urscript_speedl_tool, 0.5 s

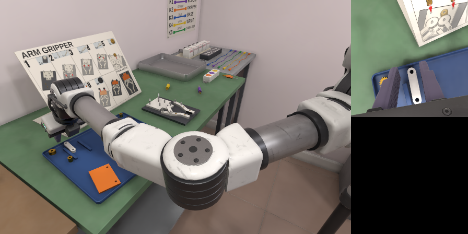R -332 420 543, -41 84 36, 66 0 75, 30. Base. Camera 467, 2 53 85, 100 -4 0

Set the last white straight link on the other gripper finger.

speedl(in_tool([-0.017, 0.000, 0.026, 0.00, 0.00, 0.00]), a=5)
rq_move(185)
set_base([0.000, 0.000, 0.000])
